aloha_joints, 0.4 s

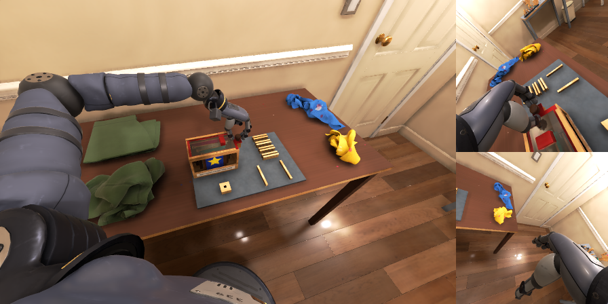R joints -42 87 88 107 92 -100 14, 386 -487 381, 0 0 -100, 100 0 0, 96, tips 15 -12 123, 21 106 124, 4 106 125, -13 107 122, -28 104 102. L joints 96 53 -101 104 97 -45 -5, 543 149 139, -1 -3 -100, -58 81 -2, 22, tips 15 -28 124, 24 -65 126, 6 -64 125, -10 -41 56, -22 -42 51. Torso joints 631. Base. Head 21 49. Camera 123 27 559, 61 23 -76, 35 -93 0
[1.673, 0.919, -1.765, 1.814, 1.687, -0.781, -0.091, 0.23, 0.015, -0.028, 0.124, 0.024, -0.065, 0.126, 0.006, -0.064, 0.125, -0.010, -0.041, 0.056, -0.022, -0.042, 0.051, -0.727, 1.517, 1.545, 1.864, 1.611, -1.739, 0.243, 1.00, 0.015, -0.012, 0.123, 0.021, 0.106, 0.124, 0.004, 0.106, 0.125, -0.013, 0.107, 0.122, -0.028, 0.104, 0.102, 0.631, 0.000, 0.000, 0.000, 0.363, 0.862]

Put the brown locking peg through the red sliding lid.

[1.689, 0.923, -1.751, 1.817, 1.701, -0.804, -0.089, 0.28, 0.015, -0.026, 0.124, 0.024, -0.068, 0.126, 0.006, -0.067, 0.125, -0.010, -0.040, 0.062, -0.021, -0.038, 0.057, -0.726, 1.516, 1.545, 1.864, 1.611, -1.739, 0.243, 1.00, 0.015, -0.012, 0.123, 0.021, 0.106, 0.124, 0.004, 0.106, 0.125, -0.013, 0.107, 0.122, -0.028, 0.104, 0.102, 0.631, 0.000, 0.000, 0.000, 0.362, 0.862]
